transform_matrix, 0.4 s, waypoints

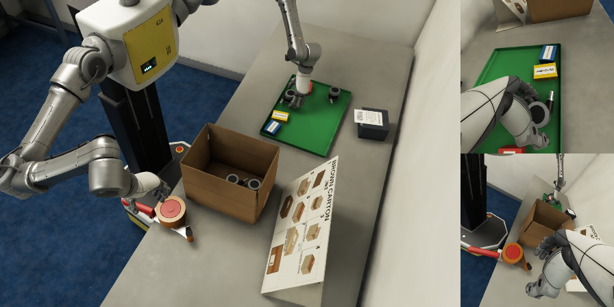R 461 -423 1083, -2 -17 -98, 11 98 -17, 60, tips 12 13 134, 25 89 135, 6 89 136, -11 89 131. L 470 446 818, -41 12 -90, -62 69 37, 74, tips 11 -5 134, 25 -96 135, 7 -96 135, -11 -97 131. Base. Camera 964 -682 1992, -36 48 -80, 81 59 -1
right matrix: -0.994 0.108 -0.021 0.461 0.110 0.979 -0.173 -0.423 0.001 -0.174 -0.985 1.083; gripper: 0.060; thumb: 0.012 0.013 0.134; index: 0.025 0.089 0.135; middle: 0.006 0.089 0.136; ring: -0.011 0.089 0.131
left matrix: -0.671 -0.618 -0.411 0.470 -0.712 0.692 0.122 0.446 0.208 0.374 -0.904 0.818; gripper: 0.074; thumb: 0.011 -0.005 0.134; index: 0.025 -0.096 0.135; middle: 0.007 -0.096 0.135; ring: -0.011 -0.097 0.131
base: 0.000 0.000 0.000

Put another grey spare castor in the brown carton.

right matrix: -0.994 0.108 -0.020 0.462 0.110 0.979 -0.172 -0.422 0.001 -0.174 -0.985 1.083; thumb: 0.013 0.013 0.134; middle: 0.006 0.090 0.136; ring: -0.011 0.089 0.132
left matrix: -0.670 -0.617 -0.412 0.470 -0.712 0.692 0.122 0.446 0.210 0.375 -0.903 0.818; gripper: 0.055; thumb: 0.013 -0.016 0.134; index: 0.025 -0.086 0.135; middle: 0.007 -0.085 0.135; ring: -0.011 -0.086 0.132
